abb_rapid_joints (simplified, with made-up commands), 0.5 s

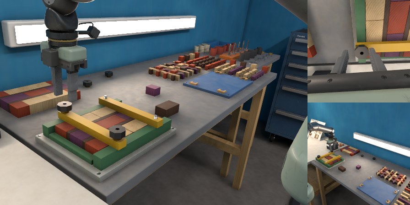R joints -42 56 -26 63 23 65 105, 627 323 109, 2 0 -100, -100 -3 -2, 44. Torso joints 515. Base. Camera 100 683 351, 54 -75 -38, -79 -60 7
MoveAbsJ [-41.9,56.1,-26.1,63.1,23.4,64.8,104.5], v10, fine, tool0;
g_MoveTo 44.3;
Set_torso [514.5];
Set_base [0.0,0.0,0.0];

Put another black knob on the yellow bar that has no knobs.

MoveAbsJ [-28.4,54.7,-18.5,63.0,17.3,53.4,62.2], v300, fine, tool0;
g_MoveTo 47.3;
